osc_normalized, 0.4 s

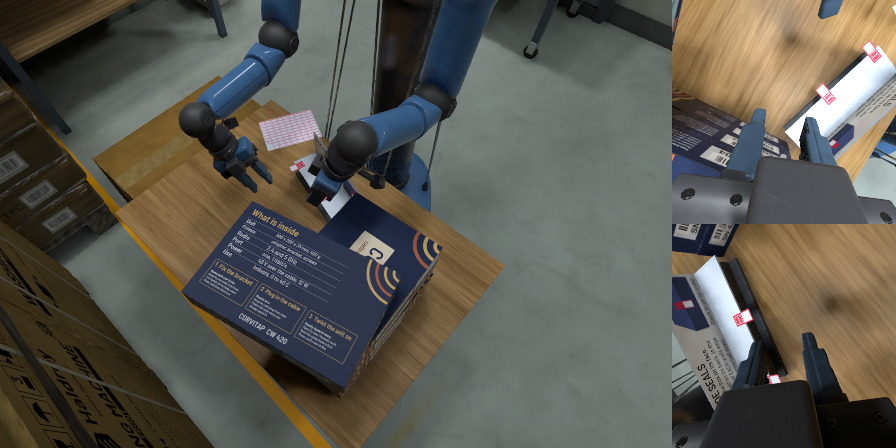R 465 -60 828, -20 44 -88, 71 -55 -44, 36. L 451 115 916, 8 -38 -92, -97 -24 2, 36. Base. Camera 850 471 1694, -40 -31 -86, -59 80 -1

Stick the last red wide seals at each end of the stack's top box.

[-0.370, -0.076, -0.221, -0.138, 0.050, 0.243, 0.23, -0.155, -0.363, -0.446, 0.329, 0.237, -0.524, 0.23, 0.000, 0.000, 0.000]
